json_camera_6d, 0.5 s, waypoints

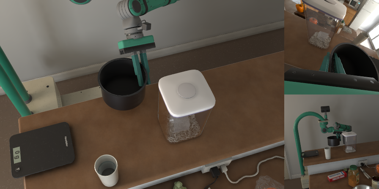R 9 -47 1112, 20 97 13, -88 24 -41, 17. Camera 1011, 0 -55 -83
{"arm": {"position": [0.009, -0.047, 1.112], "rotation": [0.427, 0.031, -0.904, -0.881, 0.239, -0.409], "gripper": 0.017}}

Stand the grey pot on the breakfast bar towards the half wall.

{"arm": {"position": [0.168, -0.148, 1.168], "rotation": [0.496, -0.024, -0.868, -0.812, 0.342, -0.474], "gripper": 0.000}}
